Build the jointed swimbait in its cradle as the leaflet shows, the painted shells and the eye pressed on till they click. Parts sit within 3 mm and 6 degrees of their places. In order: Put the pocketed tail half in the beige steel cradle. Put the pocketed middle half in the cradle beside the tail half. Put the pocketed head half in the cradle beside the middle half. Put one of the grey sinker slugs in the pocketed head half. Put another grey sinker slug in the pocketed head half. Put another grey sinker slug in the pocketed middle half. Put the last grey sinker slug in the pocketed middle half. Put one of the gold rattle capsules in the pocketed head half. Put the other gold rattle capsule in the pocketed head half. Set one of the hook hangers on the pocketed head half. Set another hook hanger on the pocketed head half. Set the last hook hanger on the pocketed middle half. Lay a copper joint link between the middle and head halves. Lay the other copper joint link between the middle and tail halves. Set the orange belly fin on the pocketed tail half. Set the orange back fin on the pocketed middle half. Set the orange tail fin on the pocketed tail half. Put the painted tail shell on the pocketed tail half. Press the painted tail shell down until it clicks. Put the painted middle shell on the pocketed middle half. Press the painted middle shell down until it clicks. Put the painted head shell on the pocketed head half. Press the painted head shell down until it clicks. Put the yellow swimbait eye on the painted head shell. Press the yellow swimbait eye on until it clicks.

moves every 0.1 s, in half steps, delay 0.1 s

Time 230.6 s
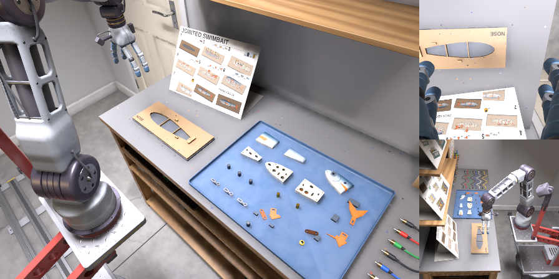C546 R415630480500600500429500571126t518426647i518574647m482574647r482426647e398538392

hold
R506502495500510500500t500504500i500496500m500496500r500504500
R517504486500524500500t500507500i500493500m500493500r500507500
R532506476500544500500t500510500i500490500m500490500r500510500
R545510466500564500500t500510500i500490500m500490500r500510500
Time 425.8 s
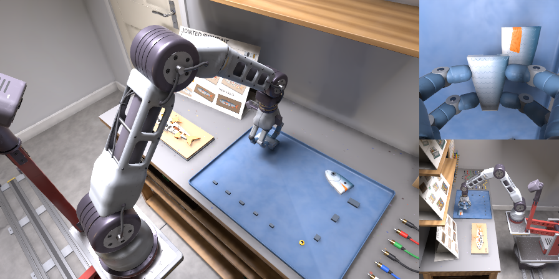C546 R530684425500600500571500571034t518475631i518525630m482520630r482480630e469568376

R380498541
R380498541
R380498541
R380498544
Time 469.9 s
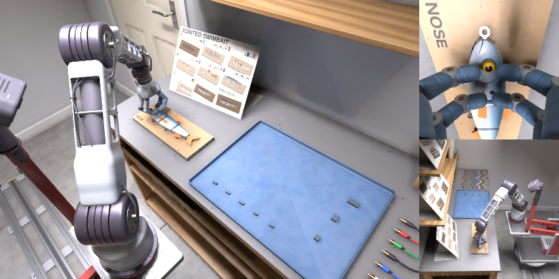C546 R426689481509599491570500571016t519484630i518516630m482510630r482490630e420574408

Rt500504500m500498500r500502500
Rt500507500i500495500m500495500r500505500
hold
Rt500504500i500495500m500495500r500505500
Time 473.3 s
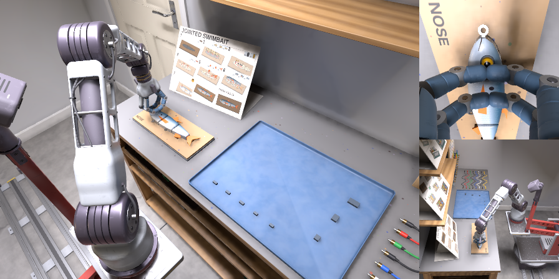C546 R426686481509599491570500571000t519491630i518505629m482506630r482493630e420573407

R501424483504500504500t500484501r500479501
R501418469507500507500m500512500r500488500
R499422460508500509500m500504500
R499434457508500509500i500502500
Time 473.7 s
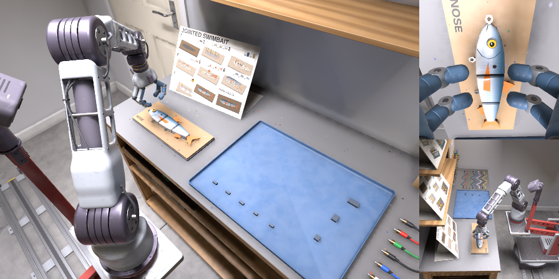C546 R426671477506600494570500571042t519470632i518529630m482529631r482471631e421566396

R499448463505500509500
R501462472504500507500t500500499
R499474482
R499488490501500501500
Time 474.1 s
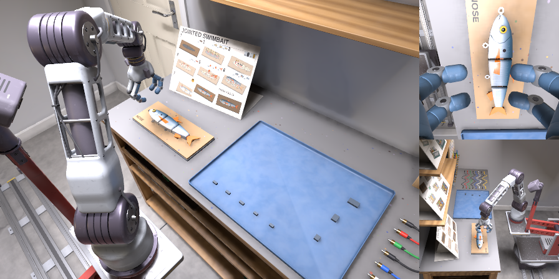C546 R426660470501600499570500572045t519469632i518530630m482530631r482469630e422558383

hold
hold
hold
hold
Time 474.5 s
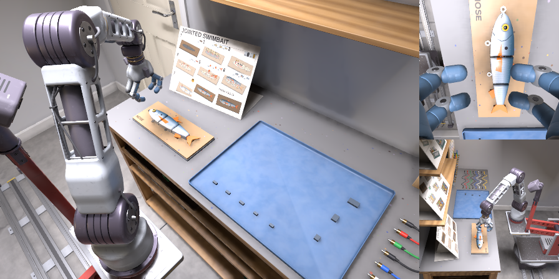C546 R426657468500600500570500572045t519470631i518531630m482530631r482469630e422557381

hold
hold
hold
hold
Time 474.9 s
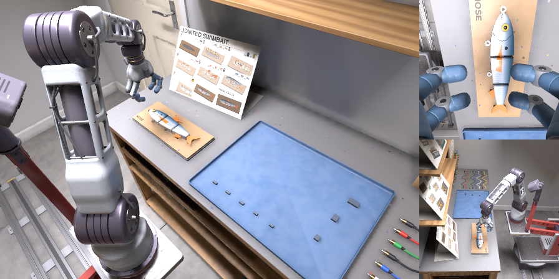C546 R426657468500600500570500572045t519470631i518531630m482530631r482469630e422557381

hold
hold
hold
hold
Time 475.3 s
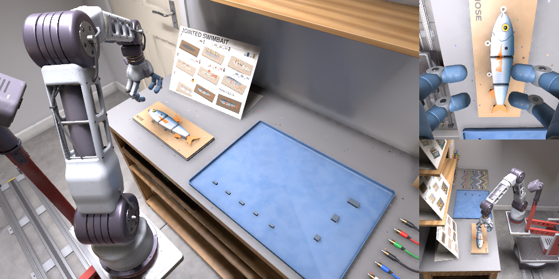C546 R426657468500600500570500572045t519470631i518531630m482530631r482469630e422557381

done
